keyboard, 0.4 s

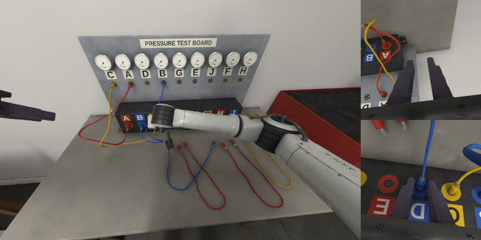R -61 416 425, -5 76 65, -100 0 -7, 26. L -394 223 262, -4 77 64, -100 0 -6, 26. Base. Head -4 42. Camera 486, 0 67 74, 100 0 0

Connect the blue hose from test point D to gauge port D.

R> d8 r41 s33
